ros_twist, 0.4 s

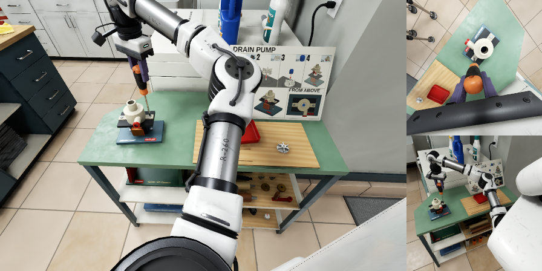R 826 -70 267, -1 1 -100, 86 51 0, 31. Base. Head -24 48. Camera 242 -32 591, 61 -27 -74, -40 -92 0

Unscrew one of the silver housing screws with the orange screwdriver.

twist: {linear: {x: 0.006, y: 0.007, z: 0.000}, angular: {x: 0.02, y: -0.03, z: 2.02}}
gripper: {position: 0.022}
cmd_vel: {linear: {x: 0.000, y: 0.000}, angular: {z: 0.000}}
head: {pan: 0.00, tilt: 0.00}
